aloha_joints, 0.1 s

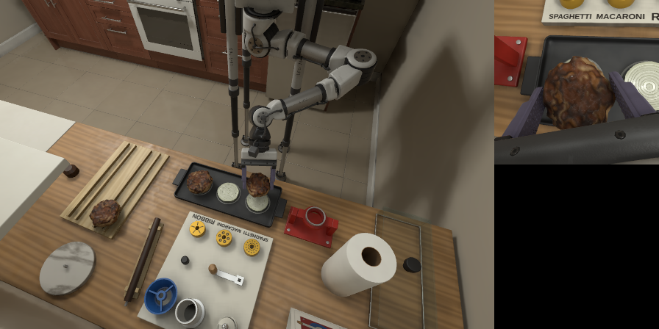R joints -76 93 100 132 134 69 -78, 730 95 72, 63 13 -77, 20 -98 0, 78. Torso joints 631. Base. Camera 1132 154 786, -55 -13 -83, -23 97 0
[-1.327, 1.618, 1.738, 2.297, 2.332, 1.198, -1.362, 0.71, 0.631, 0.000, 0.000, 0.000]

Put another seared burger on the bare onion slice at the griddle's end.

[-1.287, 1.589, 1.765, 2.214, 2.357, 1.166, -1.337, 0.70, 0.631, 0.000, 0.000, 0.000]
